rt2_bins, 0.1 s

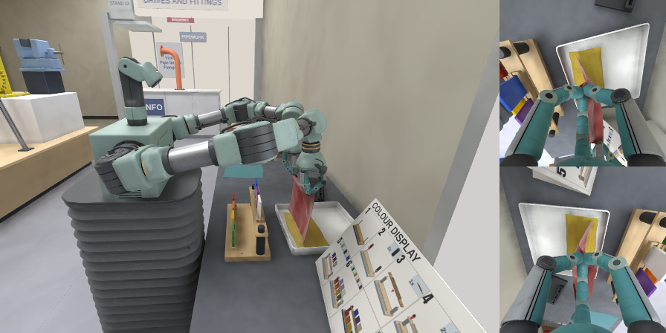R 610 -95 229, 10 0 -99, -91 41 -9, 0, tips 0 -7 144, 5 5 144, -9 4 143. L 598 87 228, 10 0 -99, 94 32 9, 4, tips 0 10 145, 5 -4 143, -11 -7 144. Base. Camera 332 -832 617, 8 93 -37, 100 -8 1

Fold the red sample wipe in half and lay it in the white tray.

0 132 128 124 128 125 126 247 128 128 128 128 128 128 128 128 128 133 128 124 127 125 129 251 128 128 128 128 128 128 128 128 128 128 128 128
